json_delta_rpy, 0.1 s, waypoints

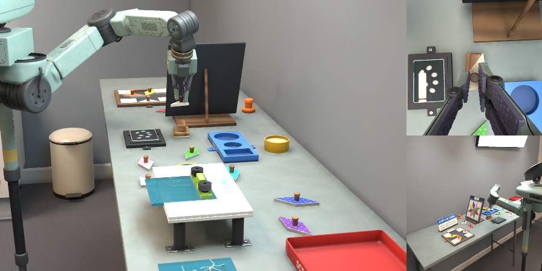R 665 139 145, -7 42 -91, 98 21 2, 12. Base. Camera 858 -1690 589, -6 95 -30, 100 7 1

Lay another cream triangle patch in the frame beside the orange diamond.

{"arm": {"position": {"x": -85.3, "y": 58.1, "z": -1.6}, "rotation": {"roll": 0.0, "pitch": 0.7, "yaw": 7.2}, "grip": 0.00}, "base": {"forward": 0.3, "left": -0.1, "turn_left": 0.0}}
